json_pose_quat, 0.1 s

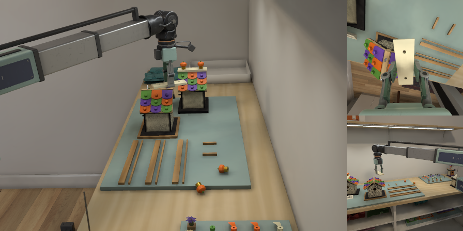R 663 -572 229, -1 0 -100, -94 -34 1, 41. Base. Camera -977 -720 730, 93 8 -36, 6 -100 -5
{"arm": {"position": [0.663, -0.572, 0.229], "rotation": [0.003, 0.819, -0.574, -0.001], "gripper": 0.041}, "base": [0.000, 0.000, 0.000]}

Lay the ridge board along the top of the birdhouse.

{"arm": {"position": [0.707, -0.529, 0.242], "rotation": [-0.004, 0.728, -0.685, -0.001], "gripper": 0.030}}
